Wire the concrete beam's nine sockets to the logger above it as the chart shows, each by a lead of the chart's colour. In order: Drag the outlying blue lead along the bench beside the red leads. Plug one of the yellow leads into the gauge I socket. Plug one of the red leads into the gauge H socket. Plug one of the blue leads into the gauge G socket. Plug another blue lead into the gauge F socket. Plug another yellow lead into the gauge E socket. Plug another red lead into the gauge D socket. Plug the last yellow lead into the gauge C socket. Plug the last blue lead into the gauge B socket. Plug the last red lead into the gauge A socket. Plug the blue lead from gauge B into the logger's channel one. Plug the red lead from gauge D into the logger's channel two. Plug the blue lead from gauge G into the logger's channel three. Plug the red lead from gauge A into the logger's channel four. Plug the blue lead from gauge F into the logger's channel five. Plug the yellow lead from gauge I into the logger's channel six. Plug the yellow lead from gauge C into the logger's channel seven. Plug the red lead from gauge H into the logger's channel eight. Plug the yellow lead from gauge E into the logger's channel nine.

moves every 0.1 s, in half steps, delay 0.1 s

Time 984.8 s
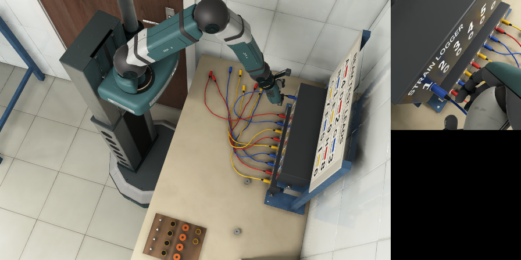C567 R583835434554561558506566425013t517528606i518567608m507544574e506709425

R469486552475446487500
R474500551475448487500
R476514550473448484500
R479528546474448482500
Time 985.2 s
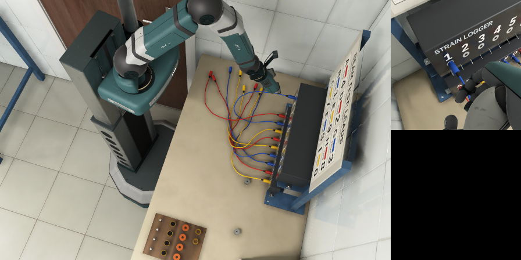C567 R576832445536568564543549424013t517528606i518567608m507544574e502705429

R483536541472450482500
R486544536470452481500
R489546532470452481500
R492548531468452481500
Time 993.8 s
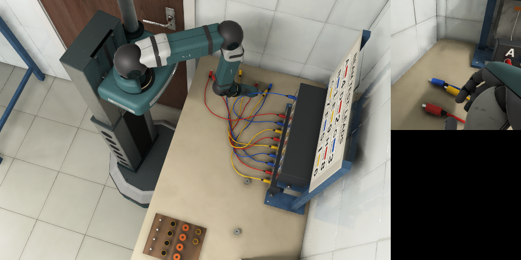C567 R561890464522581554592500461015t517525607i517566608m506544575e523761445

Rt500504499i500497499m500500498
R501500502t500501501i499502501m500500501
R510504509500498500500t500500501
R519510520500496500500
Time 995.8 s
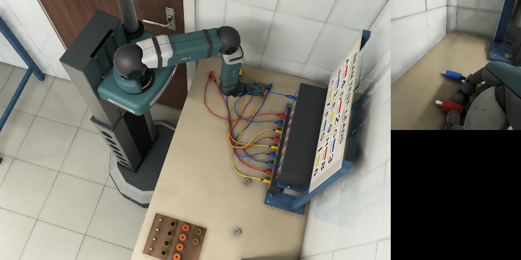C567 R568900471520581555594500465001t518534605i519557607m506544570e522772448

Ri501493497m500500497
R498494501m500500497
R490482508500498500500m500500497
R484466514500496500500
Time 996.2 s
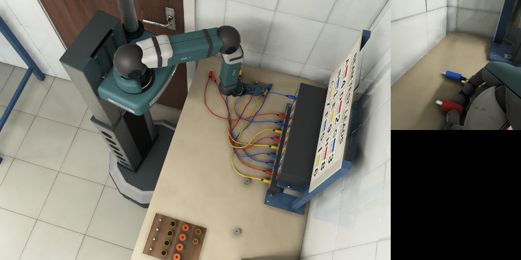C567 R567900472520581555594500465001t518534606i518557608m506544566e522771448

R477446517503498503500t501506497m500501497
R475426514508504508500
R477406508515512514500t501508497i502491495
R481392501519522520500t501510495i502489493
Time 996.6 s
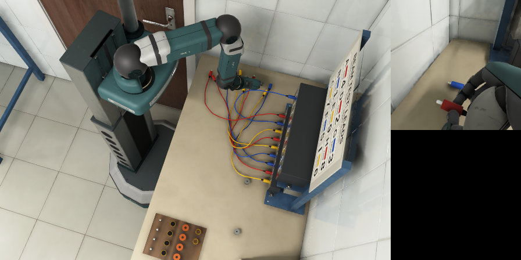C567 R562886474518580558593505464002t518534606i518557608m506545563e522760450

R486386492524530525500t502512494i503487492
R490390485524534527500t502513493i503486491
R494398478524538527500t502515492i503485490
R498408470522540525500
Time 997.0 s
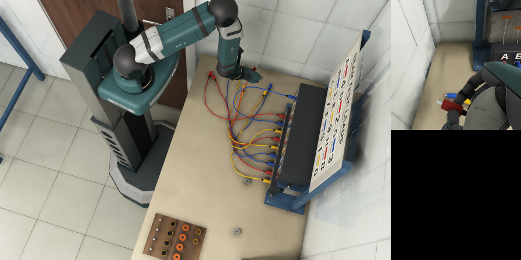C567 R560863472519572567580528447001t518534605i519557608m506545563e516734448

R502420461520540524500i503484490
R507432452519542522500
R511444443519544522500
R515456436517546521500
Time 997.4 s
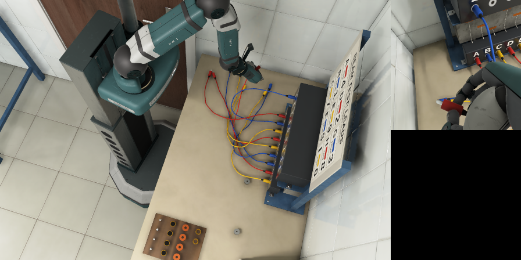C567 R561846463529565570555549432001t518535605i519557608m506545563e508716441

R519466431516546519500
R520474427514546516500
R521480423514546516500
R526486420514546516500
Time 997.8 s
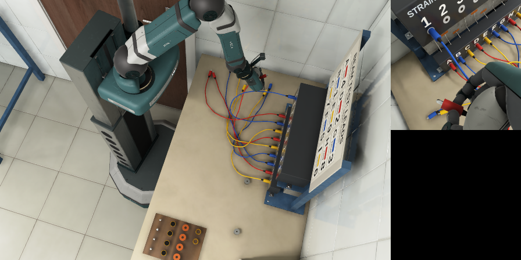C567 R565839449543562565523563426001t518534606i519557608m506545563e504708433

R531490417513546514500
R537496417511544511500
R544506423509540511500
R551514435508532508500
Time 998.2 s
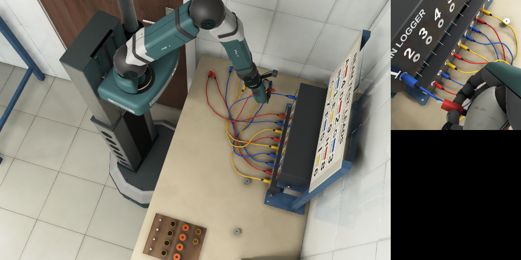C567 R572838432558561555492571430001t518534606i519557608m506545563e503707425

R552522454505520505500
R545524471501510502500
R532520480
R522514487t502514493i503485491
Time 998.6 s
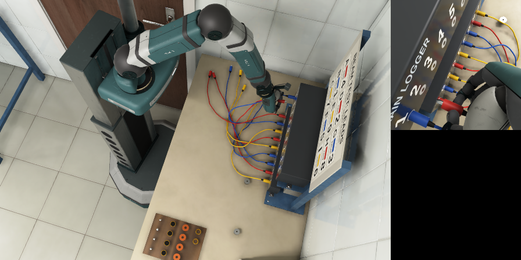C567 R583842424562562549480572434001t518534606i519557608m506545563e509713421

Rt502510495i502489493m500501499
Rt501506498i501493496
hold
hold
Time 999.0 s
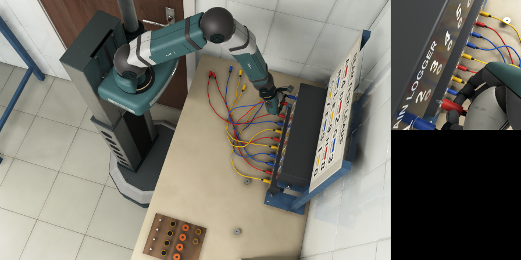C567 R585844423562562548480572434002t519534606i518557608m506546562e511715420

R500500500
hold
R500500500
R502500499499500504500
